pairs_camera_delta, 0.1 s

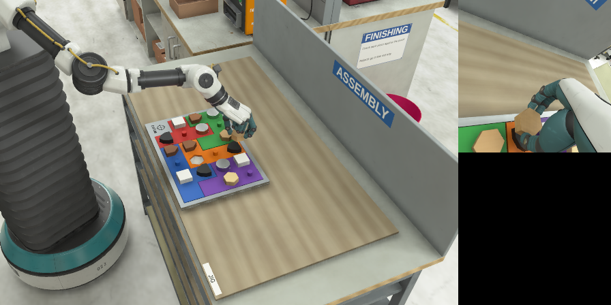R 29 -65 1444, 0 73 68, 98 14 -15, 35, tips 15 21 124, 24 71 125, 6 72 125, -10 42 56, -22 42 51. Base. Camera 1021, 0 -73 -68

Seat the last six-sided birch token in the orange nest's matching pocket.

position x=+0 y=+0 z=+0 rotation rx=-0.1 ry=-0.1 rz=+0.1 grip=-14 thumb thumb_x=+1 thumb_y=+14 thumb_z=-3 index index_x=-1 index_y=-7 index_z=-1 middle middle_x=+0 middle_y=-5 middle_z=-1 ring ring_x=+0 ring_y=+0 ring_z=+0 little little_x=+0 little_y=+0 little_z=+0 | base forward=+0 left=+4 turn_left=-1.9
